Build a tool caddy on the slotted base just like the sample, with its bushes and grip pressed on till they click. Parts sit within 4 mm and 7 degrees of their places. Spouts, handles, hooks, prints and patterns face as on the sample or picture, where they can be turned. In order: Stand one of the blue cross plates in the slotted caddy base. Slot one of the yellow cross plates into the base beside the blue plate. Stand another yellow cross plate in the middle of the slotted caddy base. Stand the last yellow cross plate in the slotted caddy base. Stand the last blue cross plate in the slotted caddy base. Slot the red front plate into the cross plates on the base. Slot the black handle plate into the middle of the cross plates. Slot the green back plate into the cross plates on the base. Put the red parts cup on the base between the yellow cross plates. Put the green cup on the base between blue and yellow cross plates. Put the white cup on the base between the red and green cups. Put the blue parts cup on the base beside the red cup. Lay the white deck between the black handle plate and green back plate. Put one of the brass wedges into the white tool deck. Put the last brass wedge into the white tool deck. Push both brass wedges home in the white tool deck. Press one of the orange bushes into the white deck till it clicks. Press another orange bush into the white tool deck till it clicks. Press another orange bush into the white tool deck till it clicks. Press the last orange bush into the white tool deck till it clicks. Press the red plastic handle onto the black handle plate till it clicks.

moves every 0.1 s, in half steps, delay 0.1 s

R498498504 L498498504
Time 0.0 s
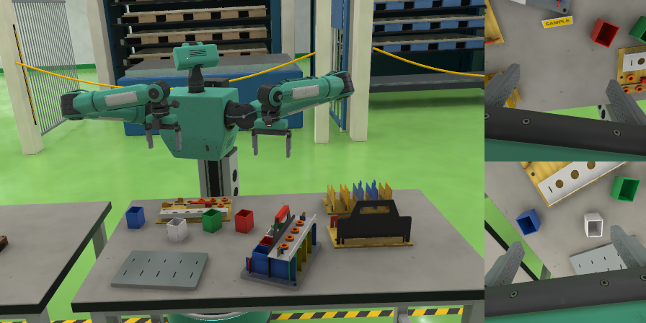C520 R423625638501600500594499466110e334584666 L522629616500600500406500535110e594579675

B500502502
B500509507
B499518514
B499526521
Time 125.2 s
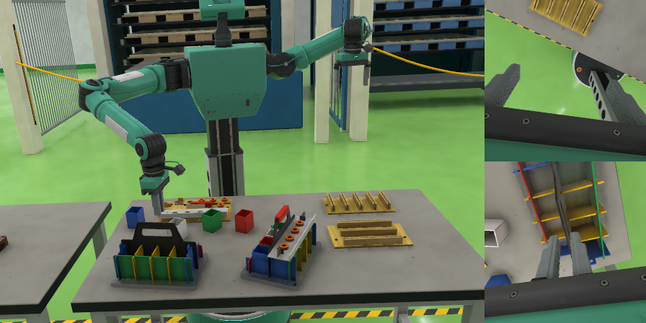C520 R434649556500600498477498403015e370567621 L605582673500600500403500477110e633532762

R574516580500510500500e519496488
R573518578500510500500
R573522578502510498500
R573526578502510498500
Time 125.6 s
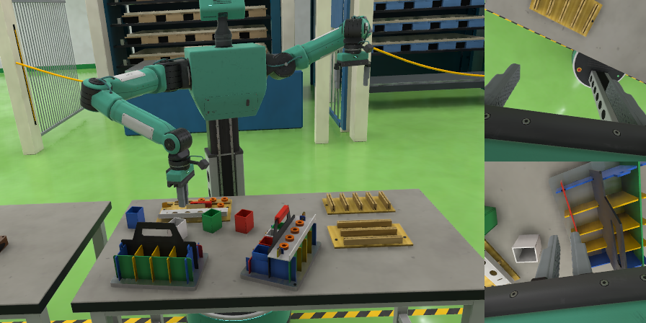C520 R451653573500600498469498405015e375567618 L605582673500600500403500477110e633532762

R571530577500510500500
R571532577500508500500
R571534575500508500500e552520479
R571536575500510500500e562522478
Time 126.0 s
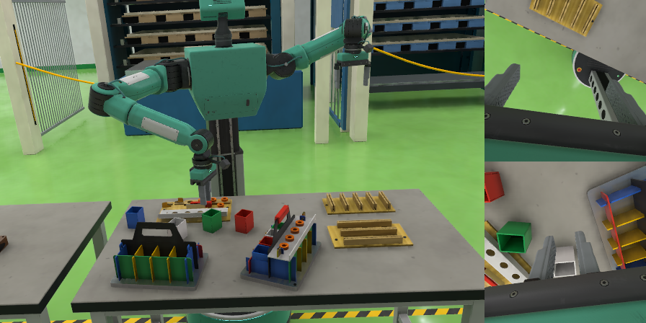C520 R467660590500600499462499407026e385571614 L605582673500600500403500478110e633532762

R569536573500510498500e564524480
R569538573500510498500e562532484
R567538573500510500500e568538487
R567538573500508500500e571538489
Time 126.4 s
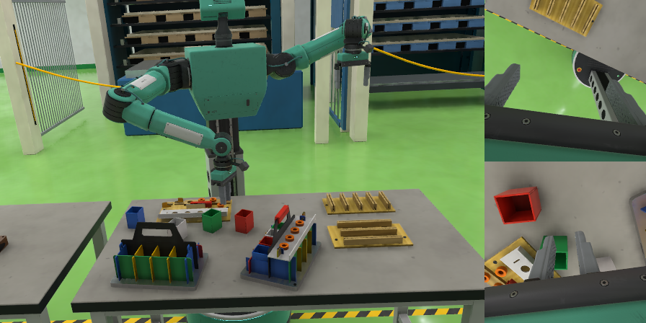C520 R483669607500600499455499411026e399578610 L605582673500600500403500478110e633532762

R560536564500508500500e567534493
R551532555500508498500
R536524540
R522516526500502500500
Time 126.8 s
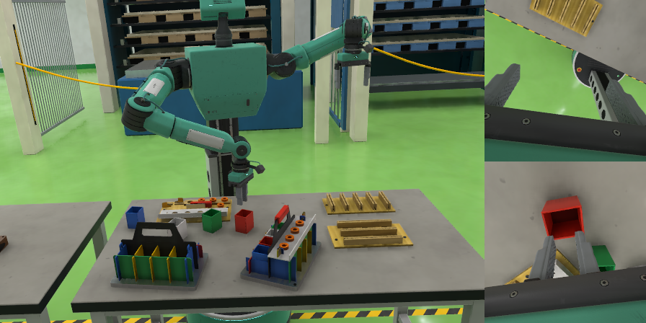C520 R496677620500600499450499413026e412585609 L606582673500600500403500477110e633532762

R509506513
R499500506
hold
hold
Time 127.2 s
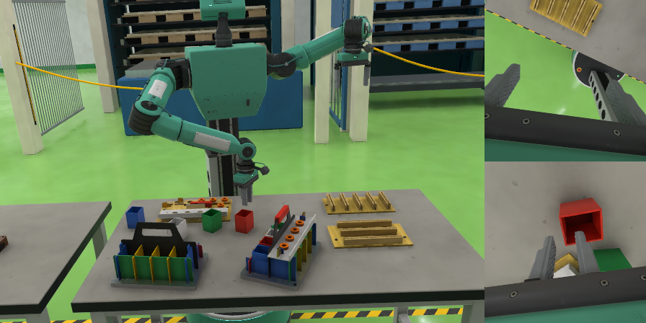C520 R499678622500600499450499414026e414586609 L605582673500600500403500478110e633532762

R498514504500500498500
R497530506
R497536506
R497536506
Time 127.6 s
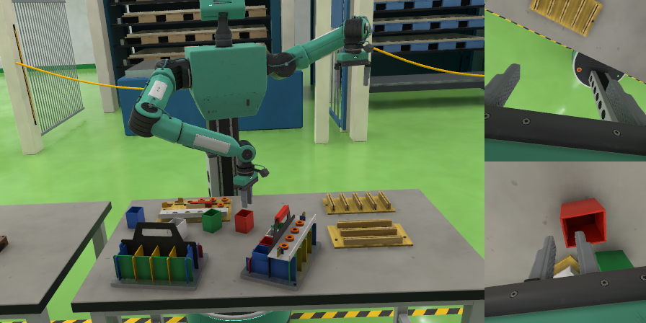C520 R499682623501600499449500414026e414589610 L605582673500600500403500477110e633532762

R498532504
R498522502
R498512502
hold
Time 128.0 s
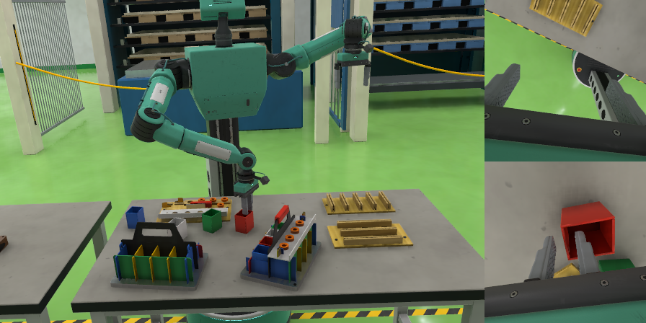C520 R499689624501600499450500414026e415593611 L605582673500600500403500477110e633532762

hold
R498498502500500500474
hold
hold
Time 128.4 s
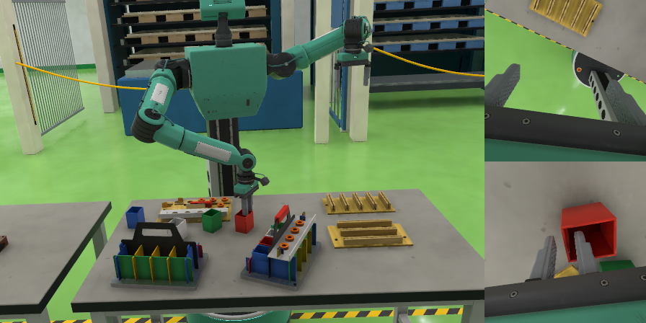C520 R499689624501600499450500414004e415593611 L605582673500600500403500478110e633532762

hold
hold
hold
R498476500
R496452500
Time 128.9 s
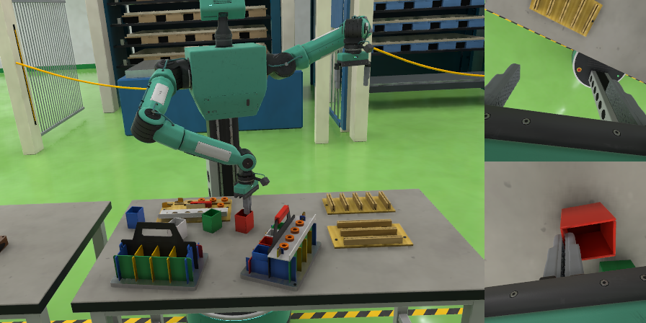C520 R499687623501600499450500414002e415592611 L605582673500600500403500477110e633532762

R490438497500498500500
R480434494e477454492
R462438480500494498500e454452495
R439446462500492500500e432456501
